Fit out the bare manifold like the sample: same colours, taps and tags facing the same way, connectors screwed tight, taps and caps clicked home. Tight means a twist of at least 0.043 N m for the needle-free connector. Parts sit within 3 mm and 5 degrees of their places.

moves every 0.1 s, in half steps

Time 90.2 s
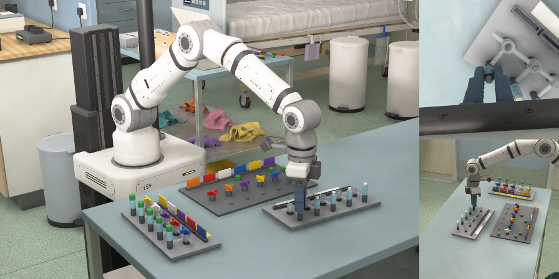C520 R553676613500600500533500594013e493584677

R499494502500500500510
R499494502500500500509
hold
hold
R500494500
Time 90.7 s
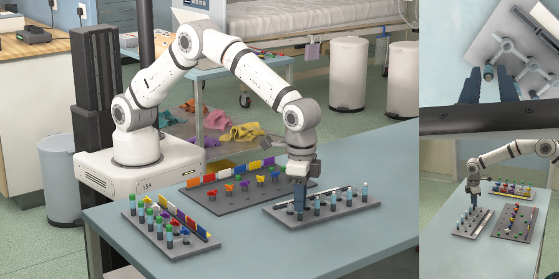C520 R553675613500600500533500594022e493584677

R500474500
R499448502500498500517
R497444514500486500500
R494458528500470500500
R492474550500444500500
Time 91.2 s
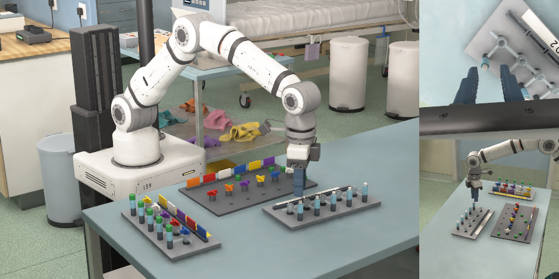C520 R552665616500600500523500597034e490579680

R489486569500422500500
R489494579500410500500
R488498583500406500500
R488500583499404502500
R488500583499404502500
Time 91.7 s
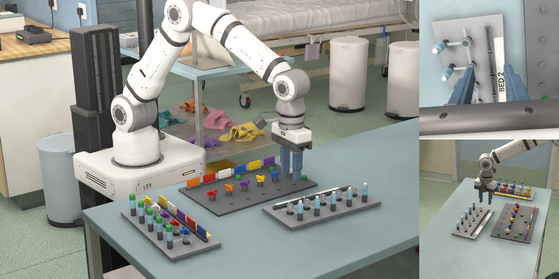C520 R549663636500600500445500584039e484567694

R488500583502404501500
R488498583502404501500
R488498583500404500500
R488500583500404500500
R488502583499404502500
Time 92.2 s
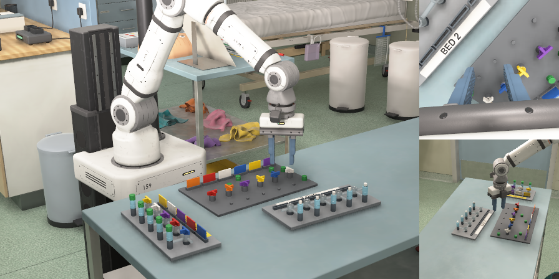C520 R545663659501600500400501509039e478559706

R488508581499406502500
R490528571502418501500
R489544556502434501500
R494548532502460501500
R499538515500484500500
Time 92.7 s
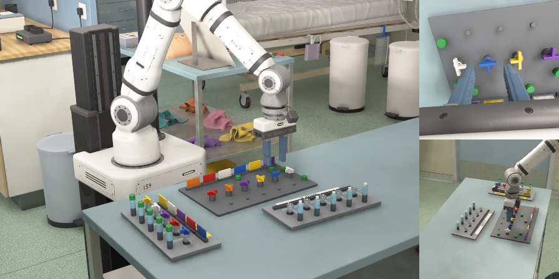C520 R543670675500600500415500447039e477557712

R501522503500496500500
hold
hold
hold
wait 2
R500502500
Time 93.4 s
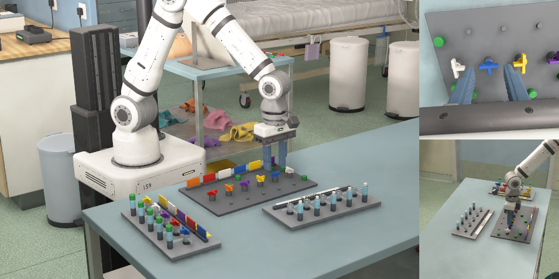C520 R543674676500600500417500444039e478557712

hold
hold
hold
R500510500
R500520500
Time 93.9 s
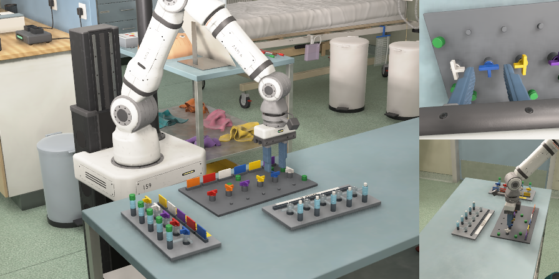C520 R543676676500600500417500444039e479558711

R500526500
R500524500
R500516500
R500508500
hold
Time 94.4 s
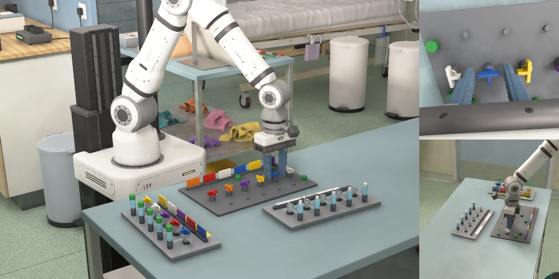C520 R543680676500600500417500444039e482559710

hold
R500500500500502500461
hold
R500500500500500500500
hold
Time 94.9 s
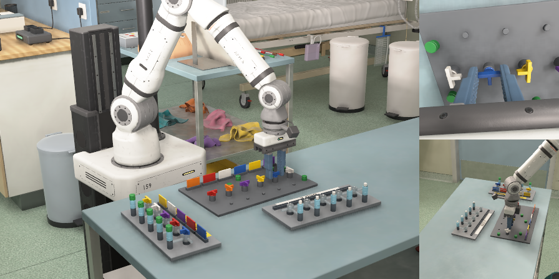C520 R543680676500600500417500445029e482559710

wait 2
R500492500
R500484500
R500472500
R502464501500498500500
R508456497500484500500
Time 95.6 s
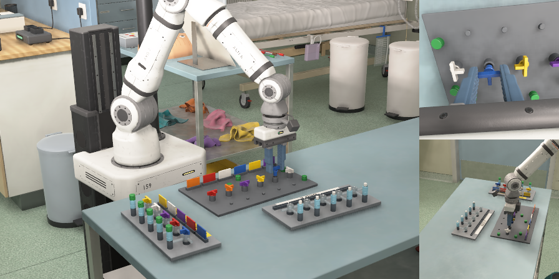C520 R543675676500600500417500444029e479558711

R517456489500466500500
R534468479499440502500
R546482470499418502500
R553494467500408500500
R551498466500404500500
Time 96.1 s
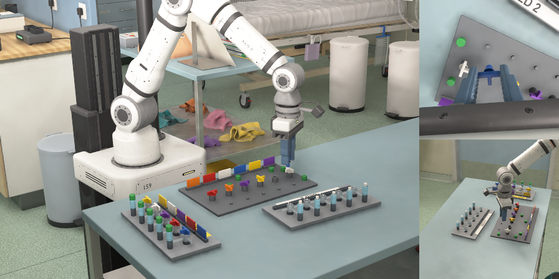C520 R552668670500600500462500407029e483560709

R551500466498402499500
R553500467498402499500
R553500467500402500500
R553500467500402500500
R553500467498402499500
